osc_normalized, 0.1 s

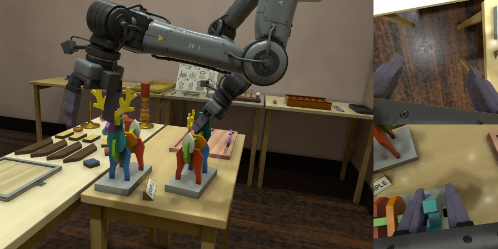R 271 -71 165, 58 -8 -81, -14 -99 -1, 30. L 424 400 284, 22 1 -98, -33 -94 -8, 94. Base. Camera 77 986 452, 21 -94 -25, -97 -23 6

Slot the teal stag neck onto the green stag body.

[0.000, 0.000, 0.000, 0.000, 0.000, 0.000, 0.23, 0.000, 0.000, 0.000, 0.000, 0.000, 0.000, -1.00, 0.000, 0.000, 0.000]
